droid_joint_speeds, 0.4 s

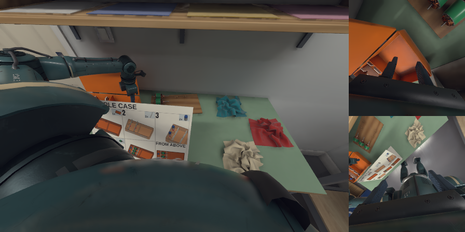R joints 159 4 -106 71 -22 106 -113, 287 24 602, 0 0 -100, 0 -100 0, 110. L joints 81 85 -98 96 75 -79 -8, 368 546 124, -6 23 -97, -38 -90 -19, 49. Torso joints 468. Base. Head 35 50. Camera 92 44 572, 53 37 -77, 58 -82 0

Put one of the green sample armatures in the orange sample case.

[0.00, 0.01, 0.00, 0.02, 0.00, -0.02, 0.00, 0.00, 0.16, -0.22, -0.20, 0.07, -0.14, -0.09, -0.32, 0.53, 0.006, 0.000, 0.000, 0.000, 0.00, 0.00]
